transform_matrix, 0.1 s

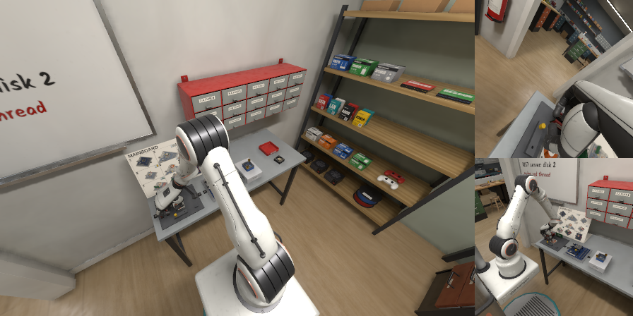R 553 195 69, 10 2 -99, -2 100 1, 6, tips 24 47 155, 25 86 157, 9 62 105, -14 57 94, -30 55 85. Base. Camera 12 114 880, 61 -38 -70, -52 -85 0
matrix: -0.995 -0.017 0.103 0.553 -0.015 1.000 0.017 0.195 -0.103 0.015 -0.995 0.069; gripper: 0.006; thumb: 0.024 0.047 0.155; index: 0.025 0.086 0.157; middle: 0.009 0.062 0.105; ring: -0.014 0.057 0.094; little: -0.030 0.055 0.085
base: 0.000 0.000 0.000

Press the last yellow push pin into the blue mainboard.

matrix: -0.995 -0.017 0.103 0.553 -0.015 1.000 0.017 0.194 -0.103 0.015 -0.995 0.069; gripper: 0.005; index: 0.025 0.086 0.156; middle: 0.009 0.062 0.106; ring: -0.014 0.057 0.093
